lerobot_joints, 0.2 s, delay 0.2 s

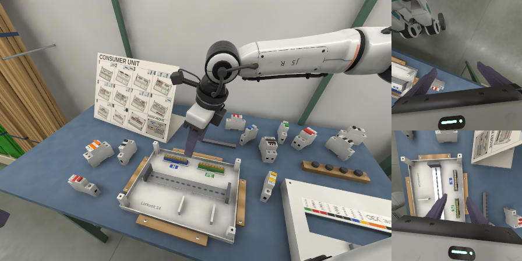R joints 111 41 -106 109 -81 70 22, 467 -122 120, 16 16 -97, 71 -71 0, 61. L joints 115 77 -98 119 103 -102 43, 360 354 163, 0 0 -100, 0 100 0, 128. Torso joints 346. Base. Camera 150 -25 472, 71 -23 -67, -30 -95 0
{"right_j1.pos": 111.2, "right_j2.pos": 40.5, "right_j3.pos": -106.3, "right_j4.pos": 109.3, "right_j5.pos": -80.6, "right_j6.pos": 70.3, "right_j7.pos": 21.9, "right_grip.pos": 47, "left_j1.pos": 115.4, "left_j2.pos": 77.0, "left_j3.pos": -98.2, "left_j4.pos": 118.9, "left_j5.pos": 103.2, "left_j6.pos": -101.6, "left_j7.pos": 42.9, "left_grip.pos": 100, "t1.pos": 346.1, "forward.pos": 0.0, "left.pos": 0.0, "turn_left.pos": 0.0}

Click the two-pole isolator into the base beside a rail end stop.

{"right_j1.pos": 114.1, "right_j2.pos": 56.0, "right_j3.pos": -110.1, "right_j4.pos": 110.1, "right_j5.pos": -79.8, "right_j6.pos": 76.8, "right_j7.pos": 15.8, "right_grip.pos": 47, "left_j1.pos": 115.3, "left_j2.pos": 77.0, "left_j3.pos": -98.3, "left_j4.pos": 119.0, "left_j5.pos": 103.0, "left_j6.pos": -101.5, "left_j7.pos": 42.9, "left_grip.pos": 100, "t1.pos": 347.2, "forward.pos": 0.0, "left.pos": 0.0, "turn_left.pos": 0.0}
